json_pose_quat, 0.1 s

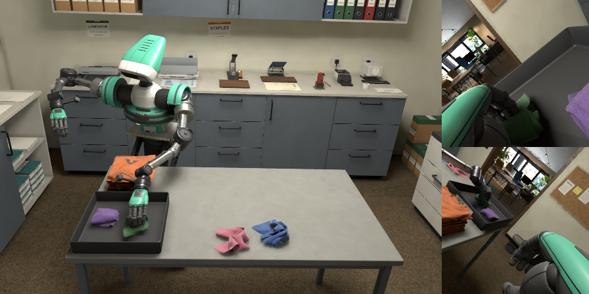R 472 -255 214, 27 22 -94, 72 60 35, 26, tips 15 27 124, 21 67 125, 4 67 125, -13 68 121, -27 70 110. L 801 289 34, 32 9 -94, -91 -25 -33, 44, tips 14 -16 124, 21 -74 126, 4 -77 125, -12 -74 122, -28 -76 110. Base. Camera 1930 950 1012, -87 -23 -44, -27 96 3
{"right": {"position": [0.472, -0.255, 0.214], "rotation": [0.077, 0.417, 0.892, 0.159], "gripper": 0.026, "thumb": [0.015, 0.027, 0.124], "index": [0.021, 0.067, 0.125], "middle": [0.004, 0.067, 0.125], "ring": [-0.013, 0.068, 0.121], "little": [-0.027, 0.070, 0.110]}, "left": {"position": [0.801, 0.289, 0.034], "rotation": [0.132, -0.785, 0.597, -0.103], "gripper": 0.044, "thumb": [0.014, -0.016, 0.124], "index": [0.021, -0.074, 0.126], "middle": [0.004, -0.077, 0.125], "ring": [-0.012, -0.074, 0.122], "little": [-0.028, -0.076, 0.110]}, "base": [0.000, 0.000, 0.000]}

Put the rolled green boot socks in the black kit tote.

{"right": {"gripper": 0.025}, "left": {"position": [0.797, 0.287, 0.041], "rotation": [0.118, -0.787, 0.598, -0.094], "gripper": 0.050, "thumb": [0.015, -0.015, 0.124], "index": [0.021, -0.078, 0.125], "middle": [0.005, -0.081, 0.125], "ring": [-0.012, -0.079, 0.122], "little": [-0.028, -0.081, 0.110]}}
